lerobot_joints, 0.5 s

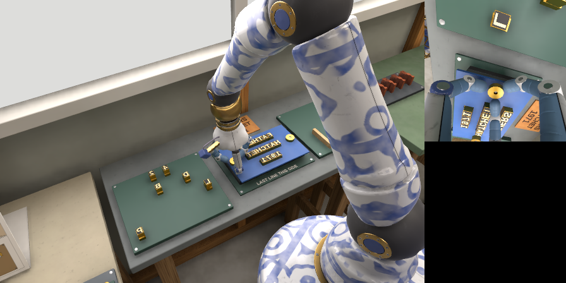R joints 2 27 -14 119 2 36 21, 432 -112 27, -4 -8 -100, 79 -61 1, 30, tips 0 -23 133, 20 11 133, -20 11 132. Torso joints 528. Base. Camera 89 346 665, 49 -53 -69, -78 -63 -6
{"j1.pos": 1.7, "j2.pos": 26.6, "j3.pos": -14.0, "j4.pos": 119.5, "j5.pos": 2.4, "j6.pos": 35.9, "j7.pos": 21.4, "grip.pos": 21, "thumb_x.pos": 0.0, "thumb_y.pos": -23.3, "thumb_z.pos": 132.9, "index_x.pos": 20.1, "index_y.pos": 11.2, "index_z.pos": 132.6, "middle_x.pos": -20.1, "middle_y.pos": 11.3, "middle_z.pos": 132.5, "t1.pos": 528.3, "forward.pos": 0.0, "left.pos": 0.0, "turn_left.pos": 0.0}

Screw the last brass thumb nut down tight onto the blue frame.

{"j1.pos": 15.7, "j2.pos": 25.9, "j3.pos": 2.2, "j4.pos": 119.6, "j5.pos": -9.3, "j6.pos": 36.0, "j7.pos": -33.2, "grip.pos": 21, "thumb_x.pos": 0.0, "thumb_y.pos": -23.3, "thumb_z.pos": 133.0, "index_x.pos": 20.3, "index_y.pos": 11.4, "index_z.pos": 132.8, "middle_x.pos": -19.8, "middle_y.pos": 11.3, "middle_z.pos": 132.5, "t1.pos": 528.3, "forward.pos": -0.1, "left.pos": 0.2, "turn_left.pos": 0.0}
